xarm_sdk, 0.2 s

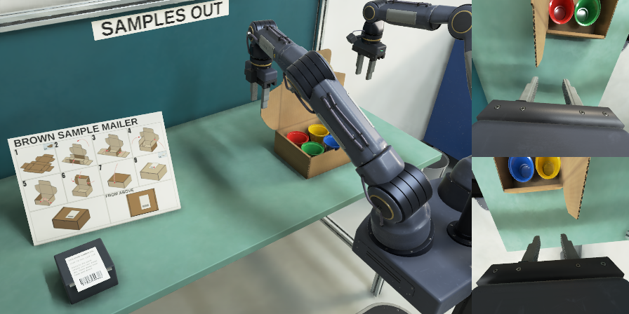R 590 -222 253, 0 0 -100, 100 -1 0, 40. L 620 210 249, 1 0 -100, -100 1 -1, 48. Base. Camera -386 938 923, 68 -44 -59, -53 -85 2
right.set_servo_cartesian([589.8, -221.8, 252.7, 179.8, 0.0, 89.4])
right.set_gripper_position(310)
left.set_servo_cartesian([619.9, 210.1, 248.8, -179.5, 0.1, -90.5])
left.set_gripper_position(371)
base.move(0.0, 0.0, 0.0)

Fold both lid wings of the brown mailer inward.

right.set_servo_cartesian([631.7, -213.3, 249.3, 179.0, -0.1, 89.9])
left.set_servo_cartesian([638.5, 206.5, 249.2, -179.1, 0.1, -90.3])
left.set_gripper_position(321)
base.move(0.1, 0.1, 0.0)
